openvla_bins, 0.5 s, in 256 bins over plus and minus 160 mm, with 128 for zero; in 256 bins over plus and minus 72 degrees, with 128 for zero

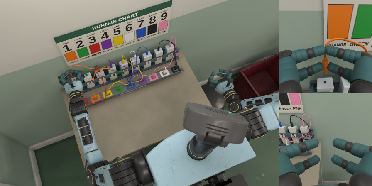R 387 -111 1305, -36 -81 47, 93 -34 14, 22, tips 19 -19 109, 19 20 109, -19 19 109, -19 -19 109. L -349 -112 1264, -32 -85 42, 95 -30 13, 0, tips 19 6 108, 19 -7 109, -19 -11 108, -19 11 108. Base. Camera 2125, -1 -41 -91

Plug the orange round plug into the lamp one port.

128 128 128 128 128 128 51 128 128 128 128 128 128 128 128 128 128 128 128 127 131 141 129 128 128 0 128 128 128 128 128 128 128 128 128 128 128 128 128 128 128
